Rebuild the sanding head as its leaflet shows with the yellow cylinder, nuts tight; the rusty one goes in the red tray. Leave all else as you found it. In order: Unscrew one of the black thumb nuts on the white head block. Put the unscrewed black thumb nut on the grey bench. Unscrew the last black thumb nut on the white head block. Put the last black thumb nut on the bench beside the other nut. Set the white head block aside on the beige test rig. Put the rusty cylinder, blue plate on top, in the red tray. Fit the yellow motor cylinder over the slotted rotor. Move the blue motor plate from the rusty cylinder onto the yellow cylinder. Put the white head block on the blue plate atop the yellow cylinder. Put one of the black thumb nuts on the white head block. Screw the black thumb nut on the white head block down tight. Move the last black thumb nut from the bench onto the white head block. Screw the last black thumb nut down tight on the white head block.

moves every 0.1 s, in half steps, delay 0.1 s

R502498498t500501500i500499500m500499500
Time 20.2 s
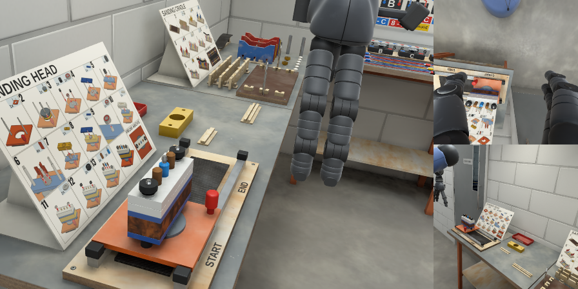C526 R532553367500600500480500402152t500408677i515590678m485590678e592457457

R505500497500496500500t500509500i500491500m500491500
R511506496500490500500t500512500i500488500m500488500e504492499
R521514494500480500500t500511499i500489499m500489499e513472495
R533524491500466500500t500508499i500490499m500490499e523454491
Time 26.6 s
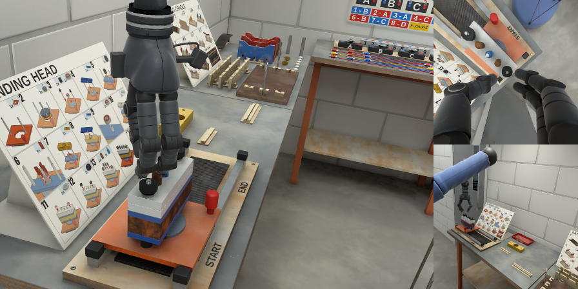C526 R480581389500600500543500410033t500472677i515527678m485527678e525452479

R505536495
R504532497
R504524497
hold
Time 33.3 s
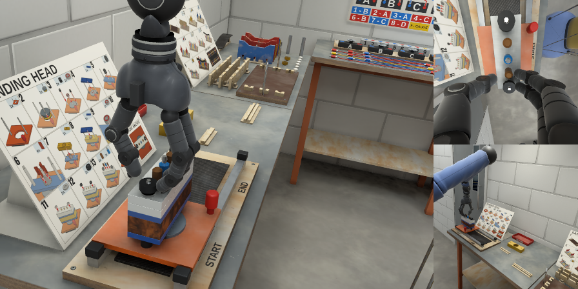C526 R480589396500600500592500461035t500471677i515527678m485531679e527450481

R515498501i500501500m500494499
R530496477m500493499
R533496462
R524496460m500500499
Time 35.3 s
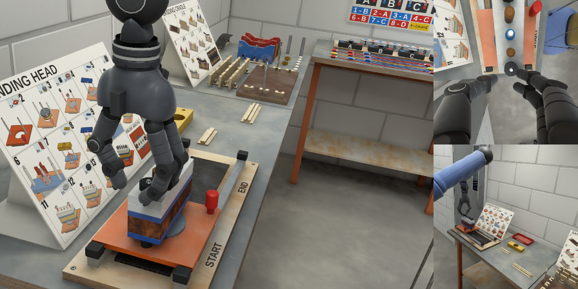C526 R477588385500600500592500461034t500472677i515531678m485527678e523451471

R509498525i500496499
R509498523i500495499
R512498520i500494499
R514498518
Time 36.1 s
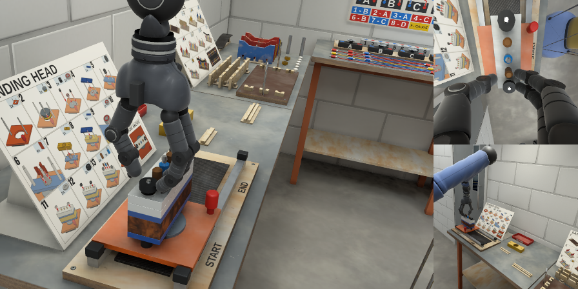C526 R480589395500600500592500461035t500472677i515527678m485531679e526450481

R515498501i500501500m500494499e502496500
R528496480
R526496476m500496499
Rm500500499
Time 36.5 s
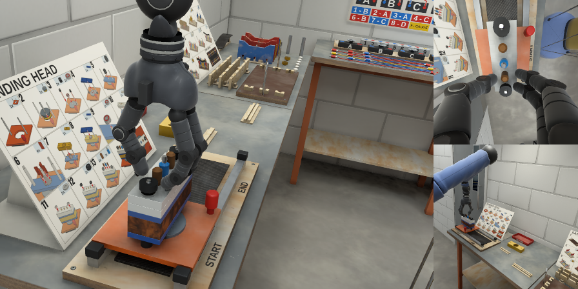C526 R484589394500600500592500461033t500472677i515528678m485526678e527449480

Rm500501500
Rm500502501
hold
hold
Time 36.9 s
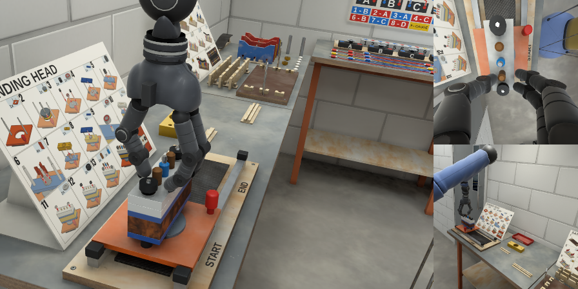C526 R484589394500600500592500461034t500472677i515528678m485527678e527449480

hold
R510498481
R514498468
R508498468
R495498477
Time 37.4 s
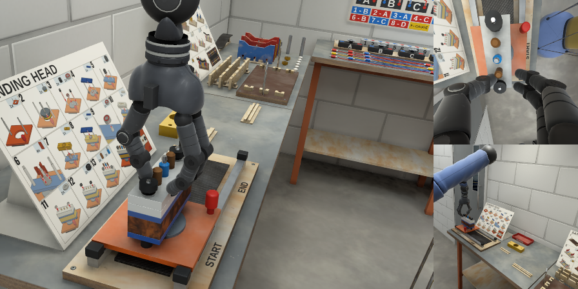C526 R485589391500600500592500461037t500469677i515528678m485528678e526449478

R491498475
R493500475t500506499
R499500474t500507498
R503498475t500509498
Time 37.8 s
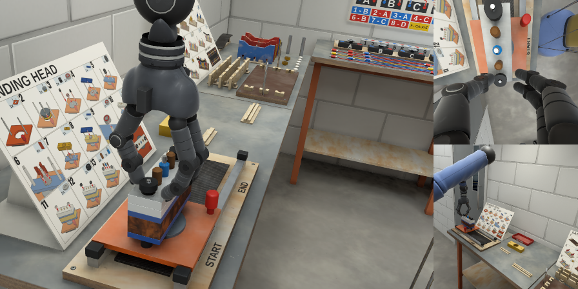C526 R483589387500600500592500460040t500466678i515528678m485528678e524450474

R507498474t500510498
R507500474t500512497
R492500479t500513497e492504479
R473498489t500512497
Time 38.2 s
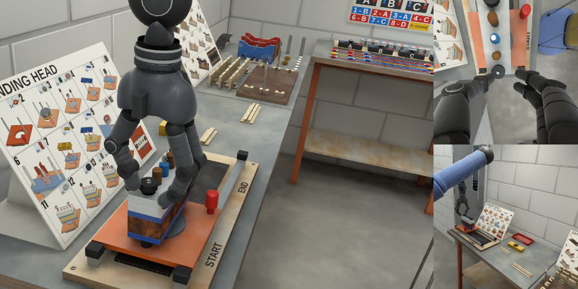C526 R482589382500600500592500461036t500469677i515528678m485528678e523450470

R463498500
R463500508t500497501
R482500514t500494502
R504498518t500493502
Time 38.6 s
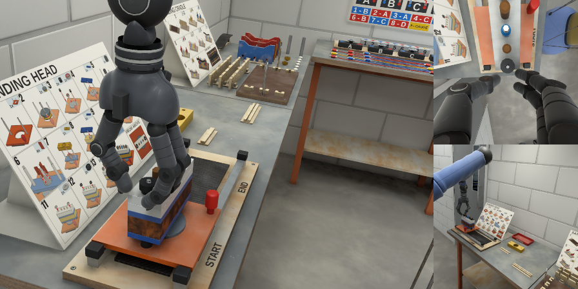C526 R475589383500600500592500461029t500476675i515528678m485528678e522451469

R512496520
R511496524t500498500i500497499
R509498525i500495499
R509498523
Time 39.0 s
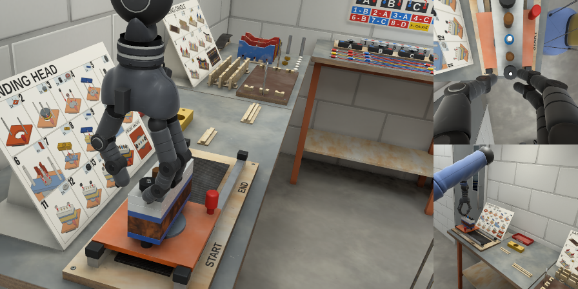C526 R477588388500600500592500461036t500471677i515531679m485528678e524451474

R512498520i500494499e507496515
R514498519i500495499
R513498522i500499500
R509498525i500501500m500497499
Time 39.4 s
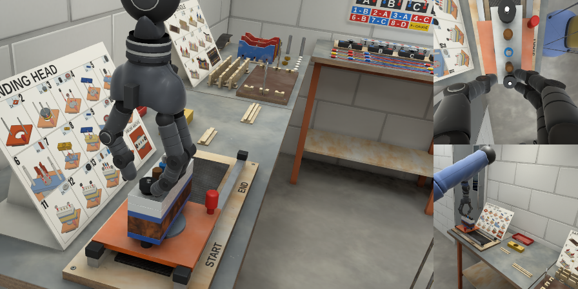C526 R479589392500600500592500461034t500471677i515526678m485530679e526450478

R503498526i500502500
R501498522m500495498
R513496501m500494498
R530496477m500494498
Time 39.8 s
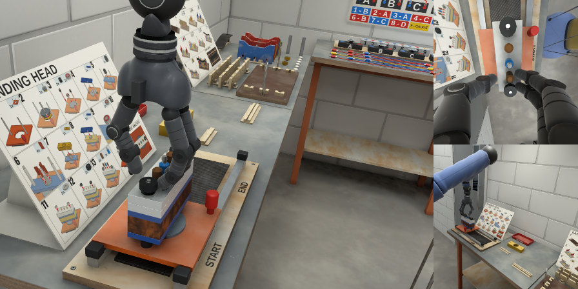C526 R480589397500600500592500461035t500471677i515527678m485530678e527450482

R533496462m500495499
R524498460m500500501e492498473
R508498468m500502501
R495498477
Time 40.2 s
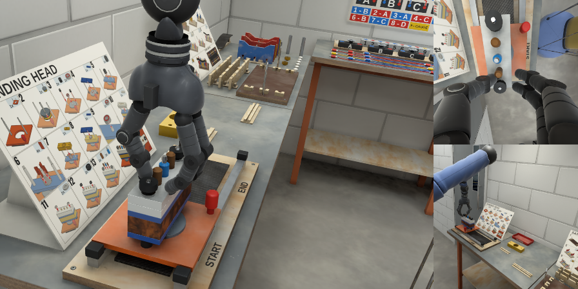C526 R485589391500600500592500461036t500468677i515528678m485526678e526448477

R491498477t500505499
R493498475t500507499
R497500474
R502500473t500509498
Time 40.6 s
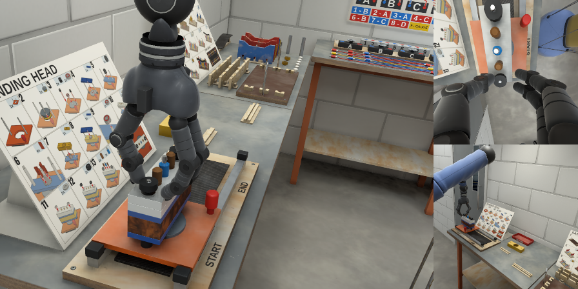C526 R483588387500600500592500460039t500466678i515528678m485527678e525449474

R506500472t500510498
R507498474t500512497
R492498481t500512497
R474498491t500511497
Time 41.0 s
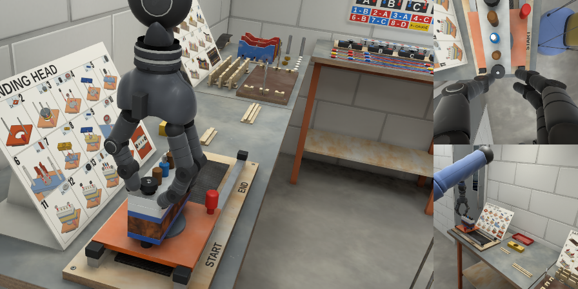C526 R482588382500600500592500461035t500470677i515528678m485527678e523450470

R463498500
R463500508t500497501e496506493
R482500514t500494502
R503498516
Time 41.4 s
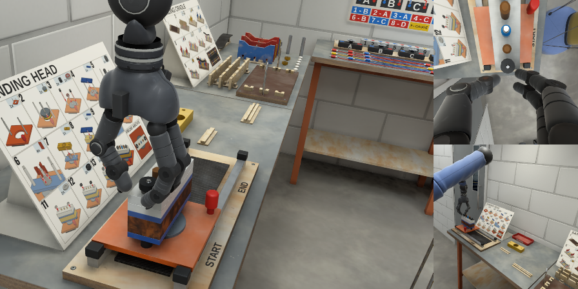C526 R475589383500600500592500461029t500476675i515528678m485527678e523451469

R512496520t500497501
R511498524i500497500
R509498525t500499500i500496499
R509498523i500495499
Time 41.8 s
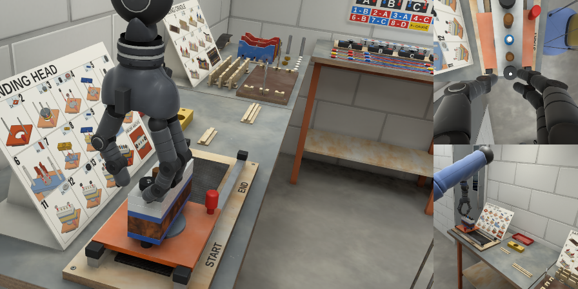C526 R477588388500600500592500461035t500472677i515531679m485527678e524450474

R512498520i500494499
R514498518i500495499
R513496522i500499500
R509496525i500501500
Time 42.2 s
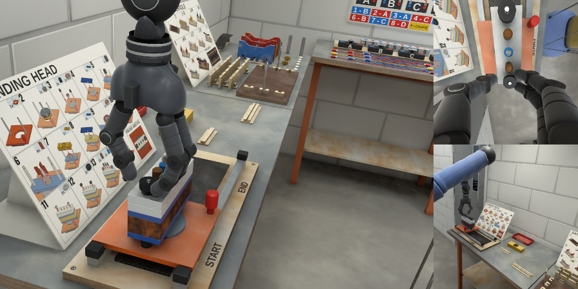C526 R479589392500600500592500461034t500471677i515526678m485530679e526450478

R504498528m500496499
R501498524m500495499
R513498501e502496502
R528498480i500501500m500494498
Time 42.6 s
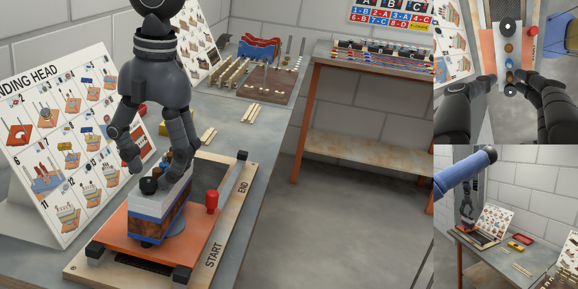C526 R480588397500600500592500461035t500471677i515527678m485530679e527449482

R526498476m500496499
Rm500500501
Rm500502501
hold
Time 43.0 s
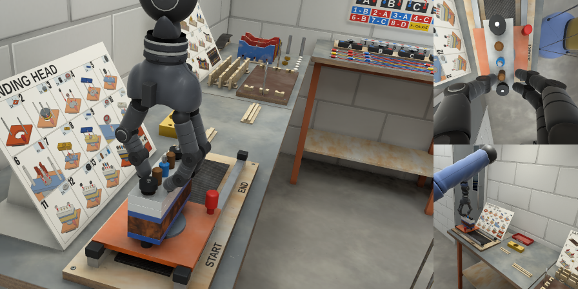C526 R484589394500600500592500461033t500471677i515528678m485526678e527449480

R502498498
hold
hold
hold
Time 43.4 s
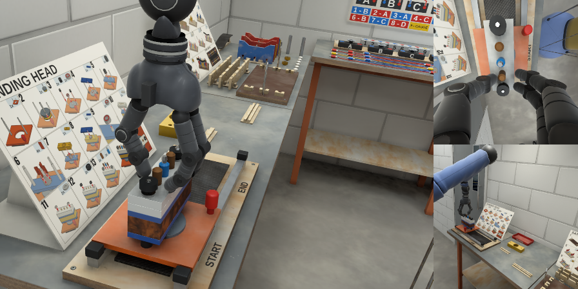C526 R484589394500600500592500461034t500471677i515528678m485527678e527449480

R508498482
R514498470
R508498468
R495496477
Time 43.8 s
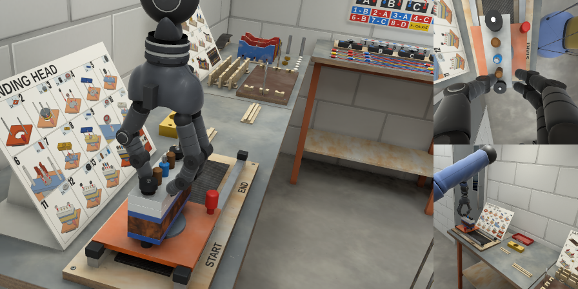C526 R485589391500600500592500461036t500469677i515528678m485527678e526449477

R491498475t500504499
R493498475t500506499
R499498474t500507499
R503498475t500509498
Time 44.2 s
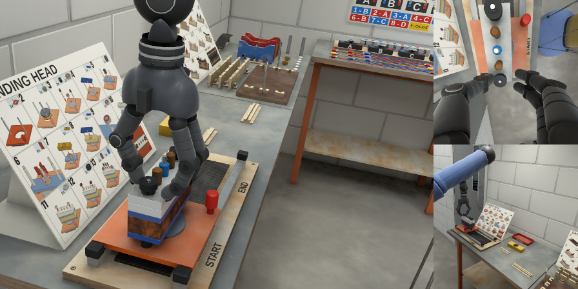C526 R483588387500600500592500460040t500465678i515528678m485527678e525450474

R507500474t500510498
R507500474t500512497
R492498479t500513497e494504479
R473498489t500512497
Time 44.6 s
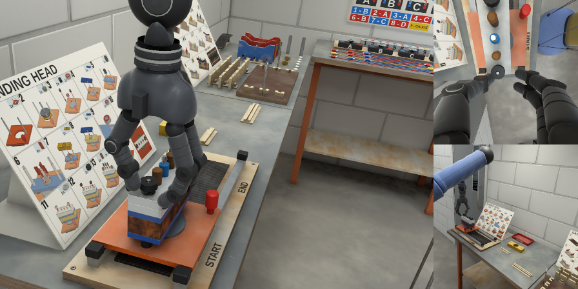C526 R482589382500600500592500461036t500469677i515528678m485527678e523450470

R463498500
R463500508t500497501
R482498514t500494502
R504498518t500494502
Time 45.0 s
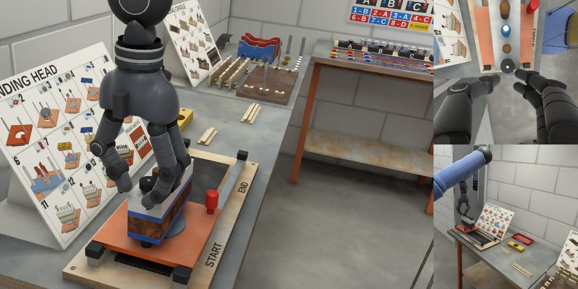C526 R475589383500600500592499461029t500476675i515528678m485527678e523451469

R512496520
R511498524t500498500i500497500
R509498525i500495500
R509498523
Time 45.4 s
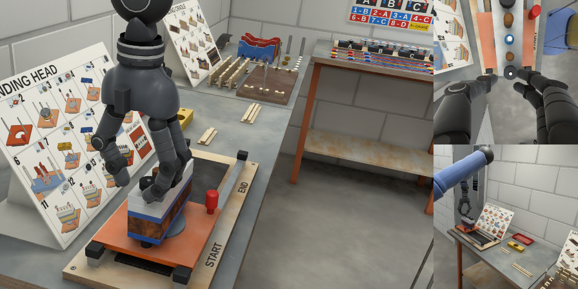C526 R477588388500600500592500461036t500471677i515531679m485527678e524451474

R512498520i500493499e507494515
R514498519
R513498522i500500499
R509498525i500502500m500497499
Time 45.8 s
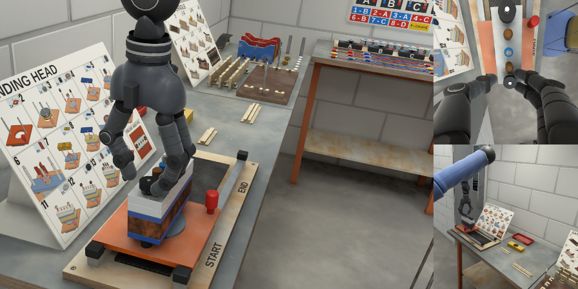C526 R479588392500600500592500461034t500471677i515525678m485530679e526449478

R503498526m500496499
R501498522m500495498
R515498501m500494498
R530496477m500494498
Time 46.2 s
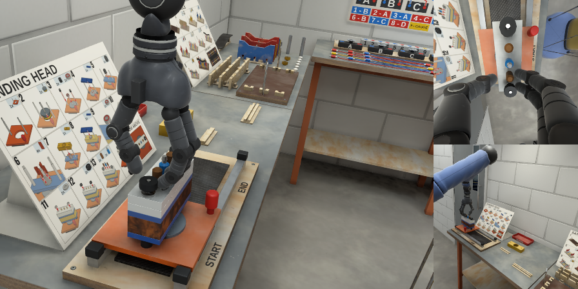C526 R480589397500600500592500461035t500471677i515527678m485530678e527449482

R533496462
R525496462m500500501
R508498470m500502501e491502475
R493498477e491502477
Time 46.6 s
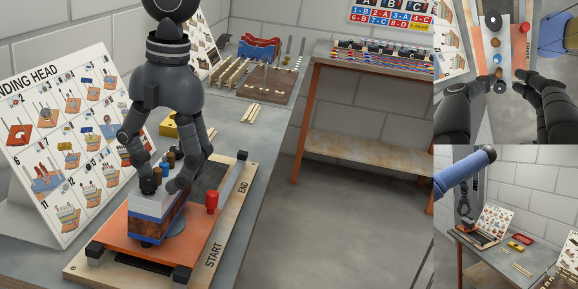C526 R485588391500600500592500461036t500468677i515527678m485526678e526449477

R489498476t500505499
R493500475t500506499
R499500474t500507499
R502498473t500508498
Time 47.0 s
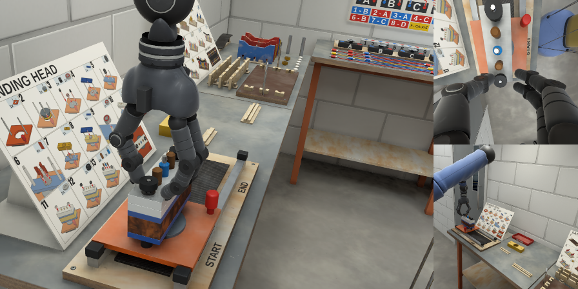C526 R483588388500600500592500460039t500466678i515527678m485527678e525449474

R506498472t500510498
R507500474t500511497
R492500481t500512497
R474498491t500512497
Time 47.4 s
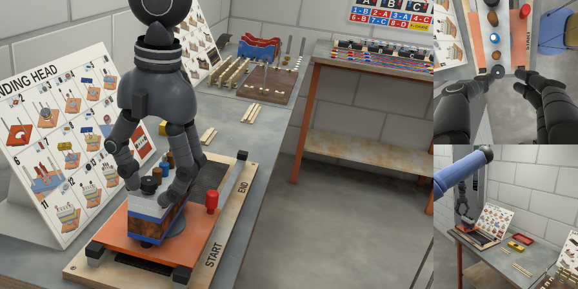C526 R482588382500600500592500461036t500469677i515527678m485527678e523450470

R461498500
R463498508t500497501e496506491
R482500514t500494502
R505498515t500494502
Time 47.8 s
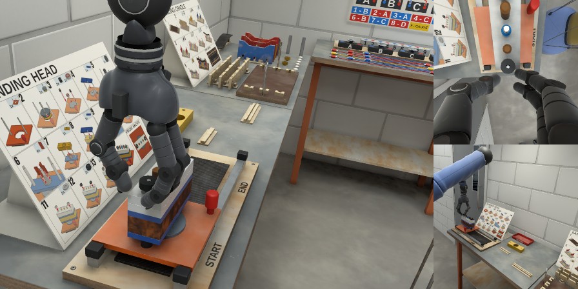C526 R475588383501600500592499461029t500476675i515528678m485527678e523450469

R512496520
R511498524i500497499
R507498525t500499500i500496499
R509498523i500495499
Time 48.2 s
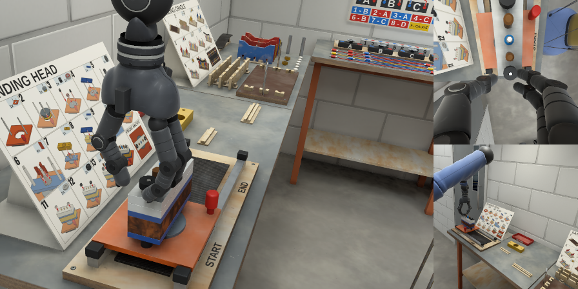C526 R477588388500600500592500461035t500472677i515531679m485527678e524450474

R520498516i500494499
R531498512
R532496514i500499500
R528496515i500501500
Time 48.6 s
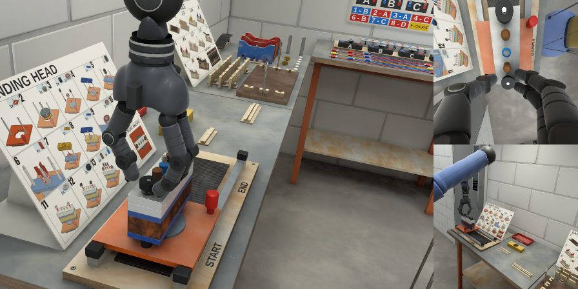C526 R481589392500600500592500461033t500471677i515526678m485528678e526449478

R524498497i500502500
R520498477e496498482
R504498471
R495498475
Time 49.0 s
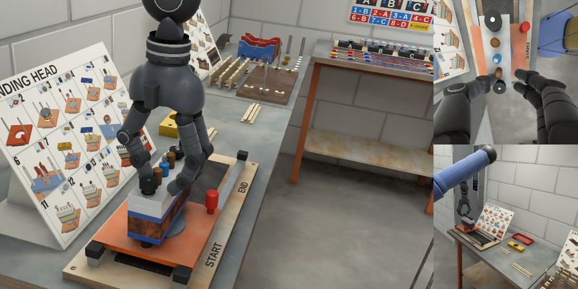C526 R485588391500600500592500461037t500469677i515527678m485528678e526448477

R491498475t500504499
R493498475t500507498
R499498474t500508498
R502498473t500509498
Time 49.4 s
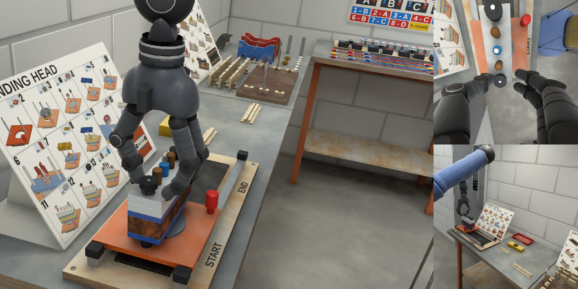C526 R483588387500600500592500460040t500466678i515528678m485528678e525449473

R506498472t500510498
R507500474t500512497
R490500484t500512497
R477500497500504500500t500511497
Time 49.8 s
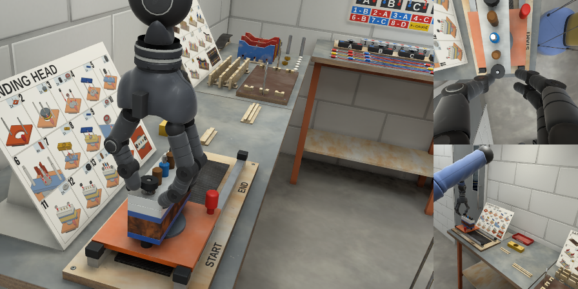C526 R483588382500600500592500461034t500471676i515528678m485528678e523450470

R482496522500516500500t500504499
R499494543500534500500t500496501e506506540
R508496537500562500500t500494502e502514540
R507498515500582500500t500495502e492528528
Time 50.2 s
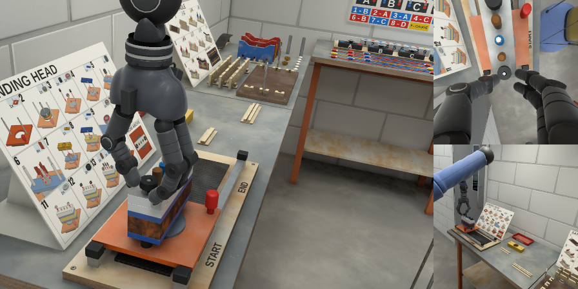C526 R480588388500600500584500446031t500474675i515528678m485528678e524451476

R504498497502580500500t500497501e487532515
R501498494502564500500
R501498496502538500500
hold
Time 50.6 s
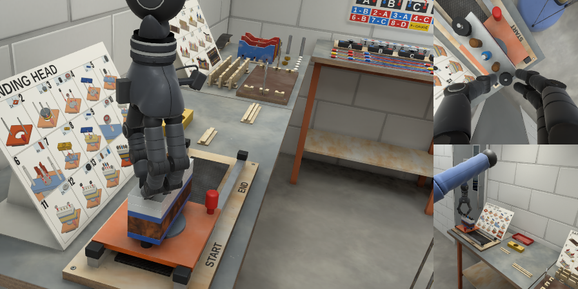C526 R480588389500600500546500411034t500471677i515528678m485528678e522456479

hold
hold
hold
Rt500504500i500496500m500496500
Rt500511500i500489500m500489500
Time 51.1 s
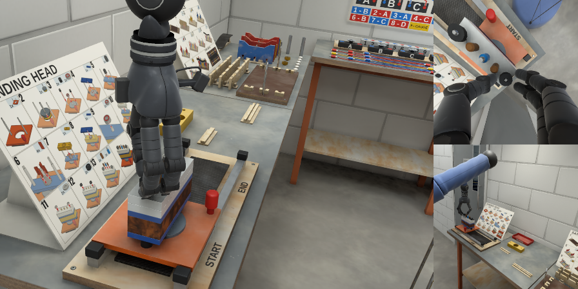C526 R480588389500600500544500410034t500471677i515528678m485528678e522456479

Rt500505498i500496499m500497499
Rt500502500i500498500m500498500
Rt500502499i500499500m500499500
Rt500510497i500493498m500493498
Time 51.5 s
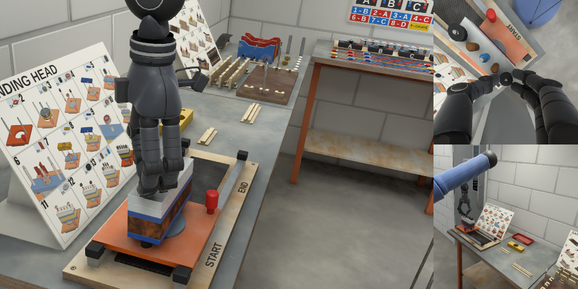C526 R480588389500600500544500410023t500476676i515521678m485522678e522456479

Rt500517494i500488496m500487496
Rt500520492i500486495m500486495
R503498495500494500500i500489496
R503496495500468500500e503490495
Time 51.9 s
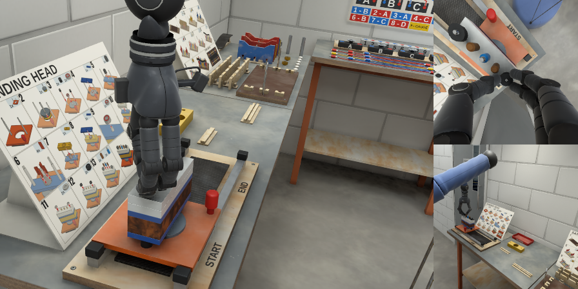C526 R480588389500600501545500411016t500479676i515517677m485518677e522456479

R505496495498438500500
R505494493498422500500e509476486
R505494493500418500500
R502492491500416500500i500493498
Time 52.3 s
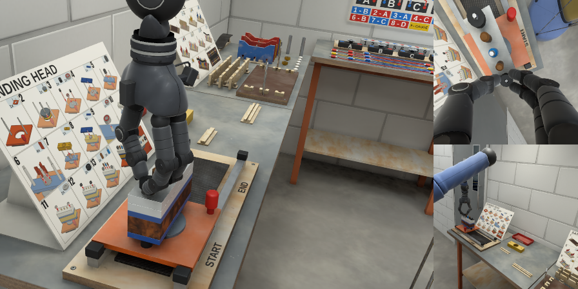C526 R480587389500600500581500442015t500479676i515514676m485517677e524451476

R505494493500422500500e509476484
R505494495498450500500
R505498495500480500500t500515494i500491496m500494498
Rt500507498i500494498
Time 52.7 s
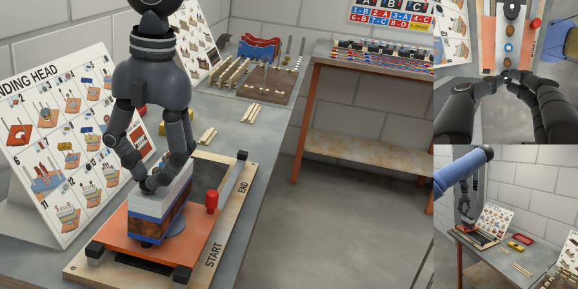C526 R480586388499600500597501475004t500487673i515514676m485512675e526446473

R504504499500498498500t500507498i500494498
Rt500508498i500493498m500496499
Rt500508497m500495498
R506502499t500509497i500492497m500494498
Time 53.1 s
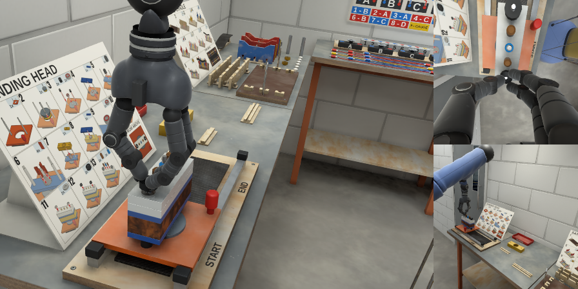C526 R480586388499600500597501475004t500487673i515514677m485512676e526446473

R505490497
R506472499t500507497i500493497m500495498
R504450499t500506497i500495498m500497499
R505434505t500504499
R512448520t500489505i500508503m500508503e527472521
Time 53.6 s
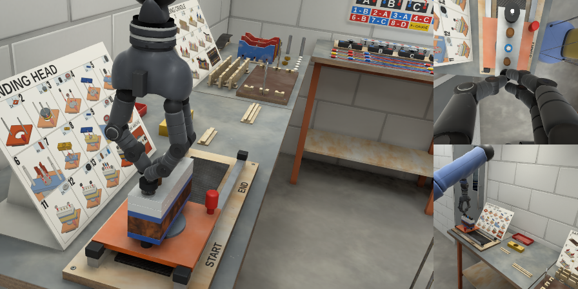C526 R480579389500600500597500476000t500493671i515509674m485509675e530442475

R517468543m500508503e528480537
R526488574i500506503m500506503e532488565
R534496601t500497501e539494590
R541498616500502500500e548498602
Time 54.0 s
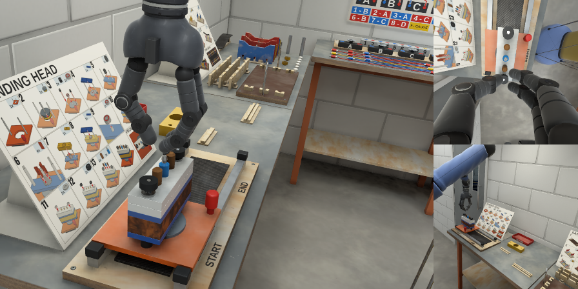C526 R485574401500600500597500476011t500482676i515516678m485516678e538438488

R544500622e555500605
R546498623e561502604
R546498623e566504601
R544500622502502500500e570506598
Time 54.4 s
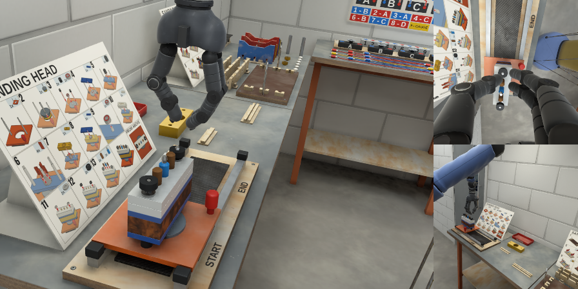C526 R494574427499600499597500475012t500482676i515516678m485517678e551438511

R544500622e573508595
R544498624e579512594
R544498624e584516591
R544498624502502500500e588520588
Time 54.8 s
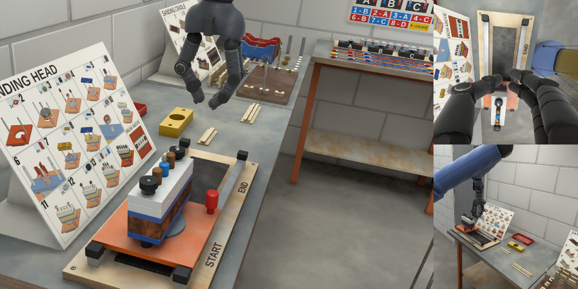C526 R503574453499600499597500474012t500482676i515516678m485517678e569440532

R542498622e589522583
R544500622e590528579
R542506620e589532573
R538524613e577542566
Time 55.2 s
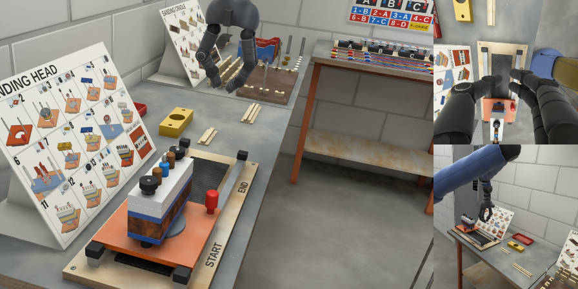C526 R512575480499600499596500473012t500482676i515516678m485517678e589445549

R535544599e559550557
R526572574502502500500e527556543
R517596552e499560533
R510616527e472564522
